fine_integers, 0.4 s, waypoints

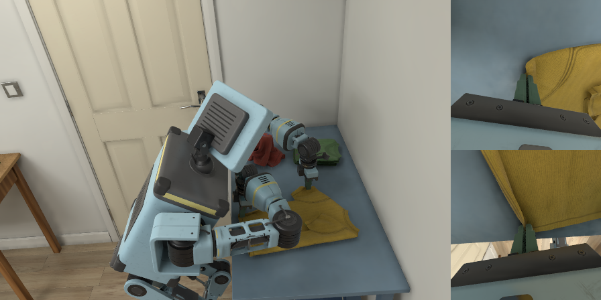R 248 106 22, -16 -2 -99, 17 -99 -1, 3. L 542 237 29, 0 1 -100, 16 -99 -1, 2. Base. Camera 313 -1045 1157, -7 82 -57, 99 1 -11
24763,10643,2154,31141,2699,-2601,304,54237,23665,2925,-31223,-2566,18,216,0,0,0

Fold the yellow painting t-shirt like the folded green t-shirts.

24975,9826,3740,31546,2574,-2760,592,54585,21670,6363,-31022,-2675,-90,0,-12,18,3
